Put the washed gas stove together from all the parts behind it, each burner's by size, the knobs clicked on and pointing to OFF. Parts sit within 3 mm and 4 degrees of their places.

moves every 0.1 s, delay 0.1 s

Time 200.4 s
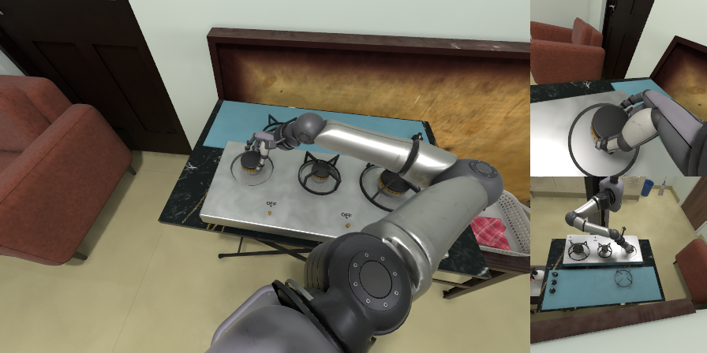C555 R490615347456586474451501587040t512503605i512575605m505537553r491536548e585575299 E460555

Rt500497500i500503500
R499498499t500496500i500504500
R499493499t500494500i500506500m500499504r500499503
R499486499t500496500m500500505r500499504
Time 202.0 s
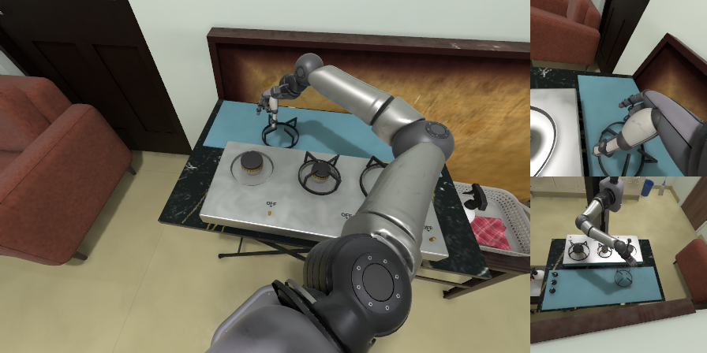C555 R500608384479595475445510583051t512496605i512583605m505537562r492534555e568569317 E460555

R512519547502498491500
R511517540502498492500
R508514530502499494500
R506511521502499496500
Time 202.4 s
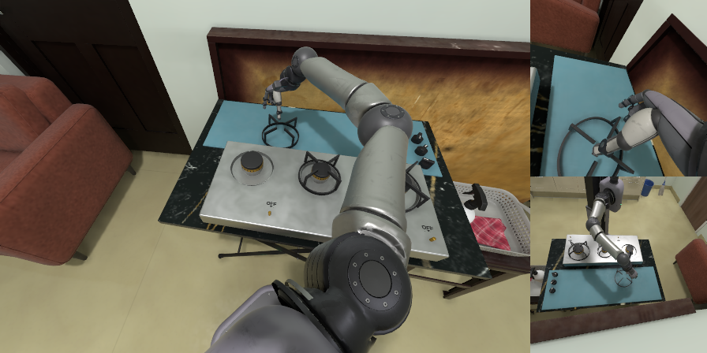C555 R505615402491597476443514581051t512496605i512583605m505537562r492534555e553567326 E460555

R503506511
hold
hold
hold
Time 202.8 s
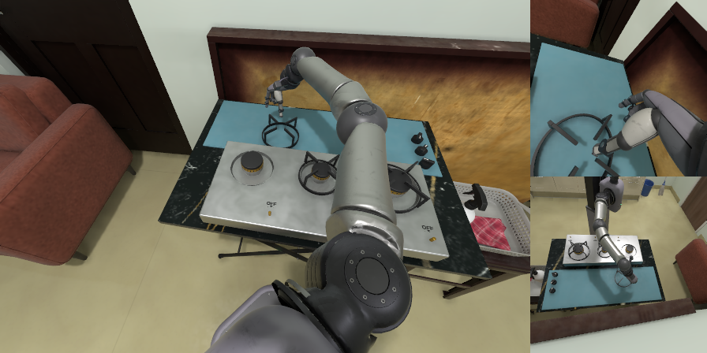C555 R506619408494597478443515581051t512496605i512583605m505537562r492534555e546568329 E460555

R500499499
hold
R500503499t500502500i500498500
R500509499500501499500t501509501i501491501m500500499r500500499
R500514499t500503501i500497501m500500499r501500500
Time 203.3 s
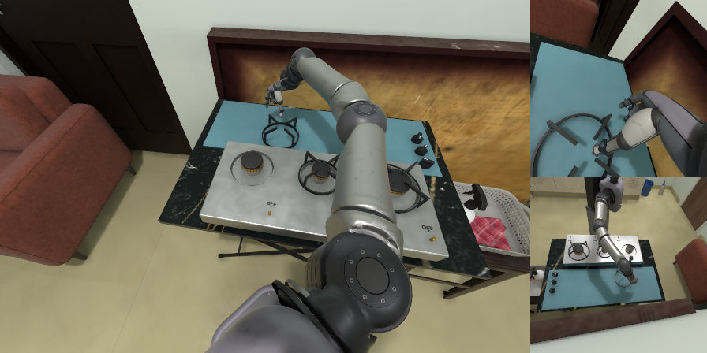C555 R506619408494597478443515581049t512497605i512581605m505537562r492534555e546569329 E460555

R500517500500501500500t500510501i500490501m500500498r500500499
R500517500t500500499i500499500m500500501r500500501
R500515499t500508500i501491500m500500499r500500499
R500511499t500514499i501487499m500500497r500500497
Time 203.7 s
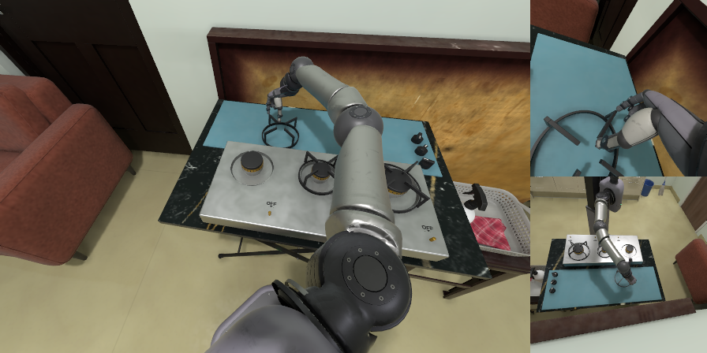C555 R507626408494597478444515582038t513504605i512574606m505537562r492534555e545571329 E460555

R500508499t500495499i500506499m500500501r500500501
R500506499t500492499i500510499m500500502r500500501
Rt500490499i500512499
Rt500495499i500505499
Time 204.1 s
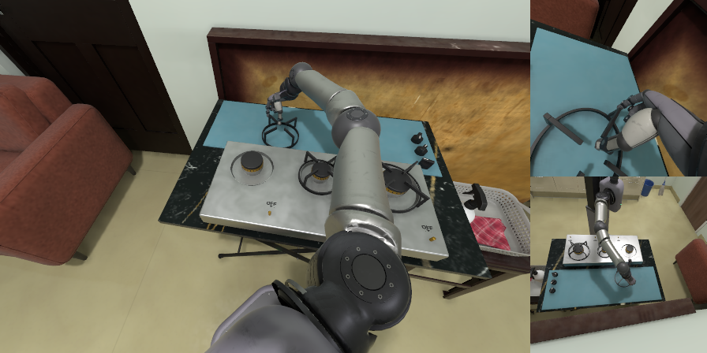C555 R507629408494597478444515582043t513501605i513578606m505536562r492534555e544572329 E460555

Rt500499500i500501500
Ri500498500
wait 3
R500498498
hold
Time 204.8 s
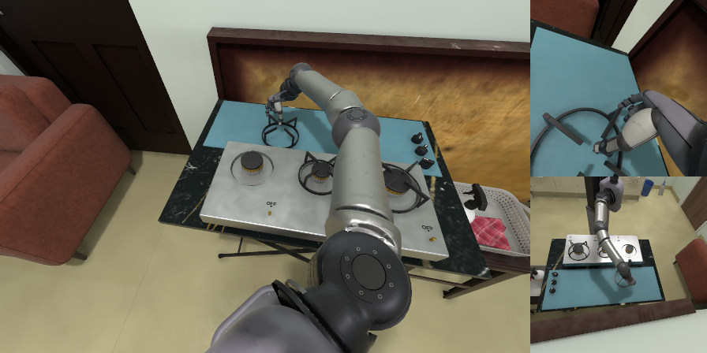C555 R507629408494597478444515582047t513499605i513579605m505537562r492534555e544572329 E460555

hold
hold
R499499499t500504500i500496500
R498499499501499500500t500505500i500495500
Ri500495500
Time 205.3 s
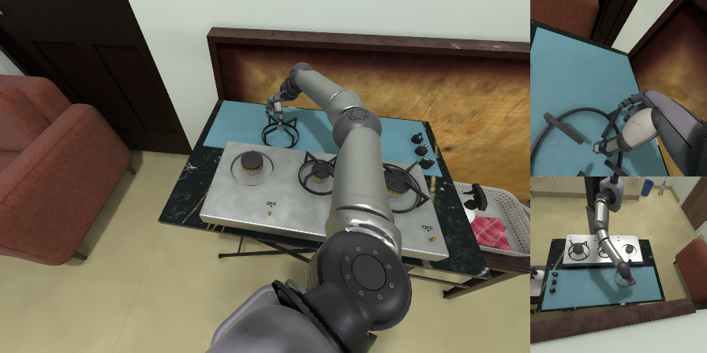C555 R507629408494597478444515582046t513499605i513579605m505537562r492534555e545572329 E460555

Rt500504500i500495500
Rt500504500i500495500
Rt500504500i500495500
Rt500504500i500495500
hold
Rt500514500i501485499m500500498r500500498
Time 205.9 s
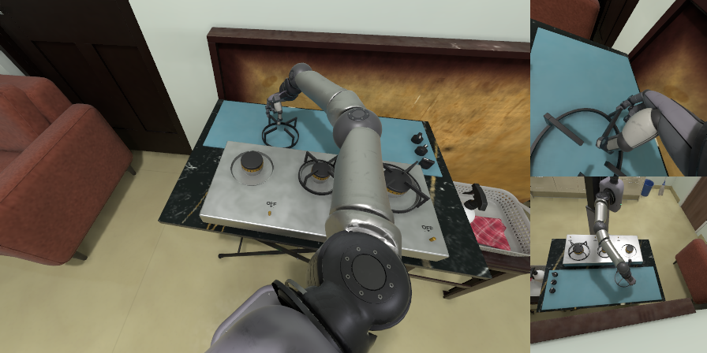C555 R506629408494598479444515581036t513505604i513571605m505537562r492534555e545572329 E460555

Rt501525497i502475496m500500497
Rt502529496i503472494r500500497
Rt502529494i503472493m500500497
Rt502530494i503472493m500500497r500500498
Rr500500498
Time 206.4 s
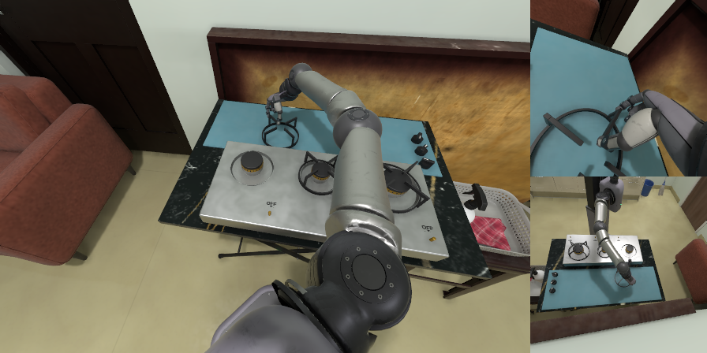C555 R506629408494598479444514581033t513507605i513569605m505537559r492534552e545572329 E460555

R500495498m500500497r500500498
R500489499
R500482499m500500498r500500498
R500475498m500500498r500500498e503495500
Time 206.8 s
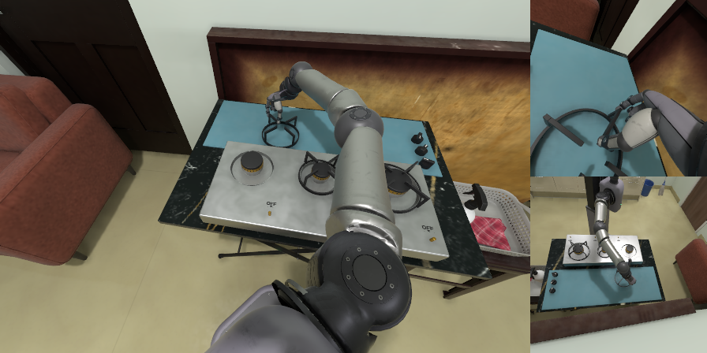C555 R506627408494598479443514581033t512507605i514569605m505537556r492534550e545572329 E460555

R498467496
R497462492
R493457486t503529494m500501498r500501499
R490455478
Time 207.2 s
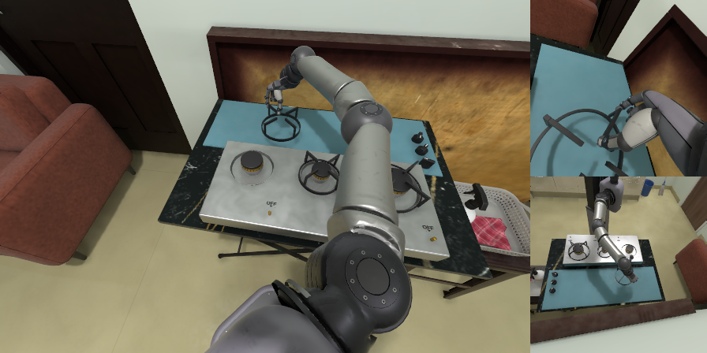C555 R506615406494598479443514581033t512507605i514569605m505537554r492534548e547568328 E460555

R486457468
R482461460
R479468453r500501499
R476475449
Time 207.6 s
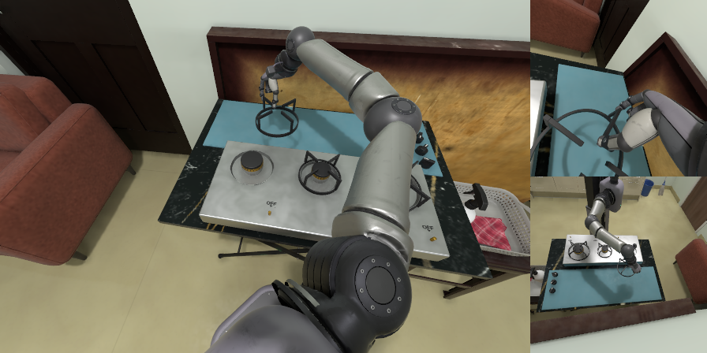C555 R500601395494598479444514581034t512507605i514569605m505538552r492535548e556563324 E460555

R475483446
R474489445
R474496445
R475501446
